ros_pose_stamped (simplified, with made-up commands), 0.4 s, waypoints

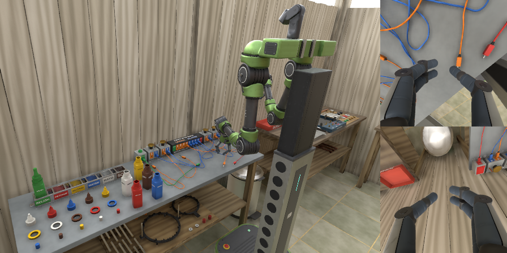R 483 -461 388, 43 -11 -90, 19 98 -3, 23, tips 0 -21 146, 12 19 147, -12 19 147. L 351 85 95, 24 3 -97, -82 -53 -22, 22, tips 0 20 146, 12 -19 147, -12 -19 147. Base. Camera -673 1250 902, 71 -60 -38, -63 -78 5
right_pose: {position: {x: 0.4830, y: -0.4606, z: 0.3884}, orientation: {x: 0.092, y: 0.970, z: -0.035, w: 0.223}}
right_gripper: {position: 0.0226}
right_thumb: {thumb_x: 0.0000, thumb_y: -0.0206, thumb_z: 0.1457}
right_index: {index_x: 0.0115, index_y: 0.0192, index_z: 0.1466}
right_middle: {middle_x: -0.0115, middle_y: 0.0192, middle_z: 0.1466}
left_pose: {position: {x: 0.3505, y: 0.0846, z: 0.0954}, orientation: {x: -0.870, y: 0.478, z: -0.099, w: 0.071}}
left_gripper: {position: 0.0220}
left_thumb: {thumb_x: 0.0000, thumb_y: 0.0202, thumb_z: 0.1457}
left_index: {index_x: 0.0115, index_y: -0.0194, index_z: 0.1466}
left_middle: {middle_x: -0.0115, middle_y: -0.0185, middle_z: 0.1465}
base: {forward: 0.0000, left: 0.0000, turn_left: 0.000}

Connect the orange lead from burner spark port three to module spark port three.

right_pose: {position: {x: 0.4824, y: -0.4607, z: 0.3886}, orientation: {x: 0.092, y: 0.970, z: -0.034, w: 0.221}}
right_gripper: {position: 0.0229}
right_thumb: {thumb_x: 0.0000, thumb_y: -0.0206, thumb_z: 0.1456}
right_index: {index_x: 0.0115, index_y: 0.0198, index_z: 0.1468}
right_middle: {middle_x: -0.0115, middle_y: 0.0194, middle_z: 0.1470}
left_pose: {position: {x: 0.3286, y: 0.0637, z: 0.0854}, orientation: {x: -0.905, y: 0.423, z: -0.029, w: 0.041}}
left_gripper: {position: 0.0218}
left_thumb: {thumb_x: 0.0000, thumb_y: 0.0207, thumb_z: 0.1453}
left_index: {index_x: 0.0115, index_y: -0.0191, index_z: 0.1465}
left_middle: {middle_x: -0.0115, middle_y: -0.0194, middle_z: 0.1472}
base: {forward: 0.0000, left: 0.0004, turn_left: 0.000}
